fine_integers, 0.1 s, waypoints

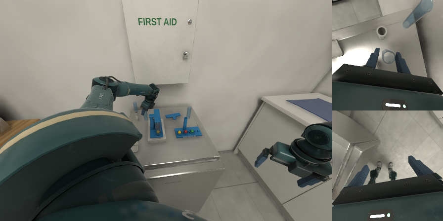R 512 -32 1005, 8 2 -100, 30 -95 1, 110. L 377 680 930, -19 36 -91, 88 48 0, 44. Base. Head 51 36. Camera 85 68 1411, 51 63 -58, 78 -63 0
51192,-3238,100531,-30951,-4816,-1270,11000,37670,68022,92960,-14106,-23781,-3040,4449,0,0,0,8903,6198

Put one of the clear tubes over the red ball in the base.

51178,-3199,100537,-30952,-4814,-1270,11000,37669,68018,92985,-14080,-23899,-3034,2470,-12,27,-4,8830,6225
